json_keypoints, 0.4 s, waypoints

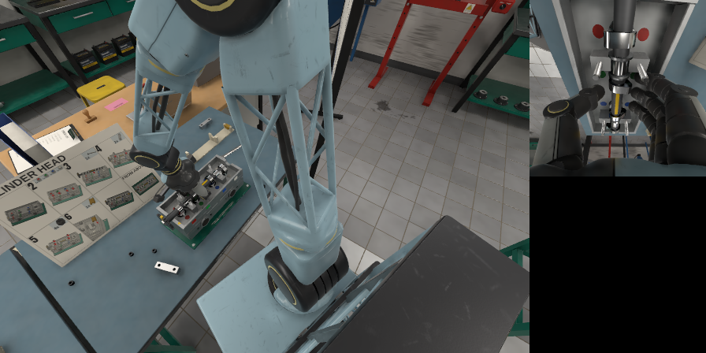R 493 79 125, 10 -20 -97, 95 31 3, 45, tips 0 -35 176, 30 35 178, 0 33 178, -30 33 178. Base. Camera -1 158 780, 48 -37 -79, -61 -79 0
{"arm": {"points": [481.2, 103.4, 242.1, 462.0, 68.8, 124.3, 523.4, 88.9, 126.2], "thumb": [0.0, -34.9, 175.9], "index": [30.3, 35.2, 178.5], "middle": [0.0, 33.1, 178.5], "ring": [-30.3, 32.6, 178.0]}, "base": [0.0, 0.0, 0.000]}

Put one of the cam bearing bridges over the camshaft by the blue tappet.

{"arm": {"points": [481.6, 103.9, 254.9, 461.5, 69.0, 137.1, 524.6, 89.7, 138.9], "thumb": [0.0, -36.0, 175.8], "index": [30.3, 33.9, 178.5], "middle": [0.0, 34.0, 178.4], "ring": [-30.3, 33.6, 178.1]}}
